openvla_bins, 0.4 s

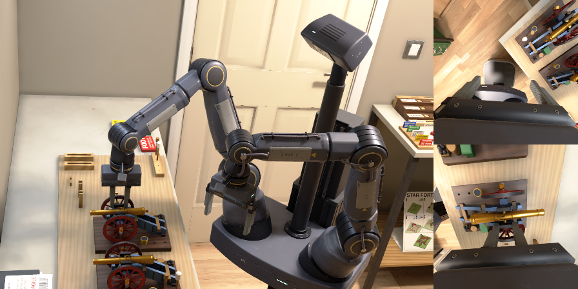R -288 171 1788, -14 85 50, -97 -1 -25, 29. L 27 195 1573, -14 85 51, -83 -38 41, 110. Base. Camera 1208, 14 -85 -50

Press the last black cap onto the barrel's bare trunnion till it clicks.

127 132 132 128 128 128 0 128 128 128 128 128 128 255 128 128 128
